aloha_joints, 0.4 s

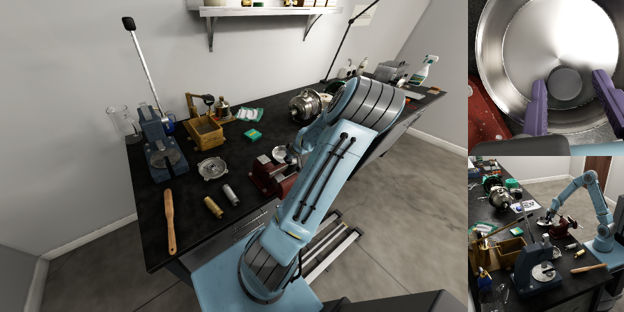R joints 77 30 23 118 11 22 -68, 362 -389 943, 39 -8 -92, -19 -98 0, 44. Torso joints 514. Camera 11 141 1506, 62 -38 -69, -52 -85 0
[1.339, 0.519, 0.405, 2.057, 0.195, 0.385, -1.182, 0.61, 0.514]

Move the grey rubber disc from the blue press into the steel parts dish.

[1.291, 0.335, 0.374, 2.018, 0.109, 0.632, -1.144, 0.72, 0.514]
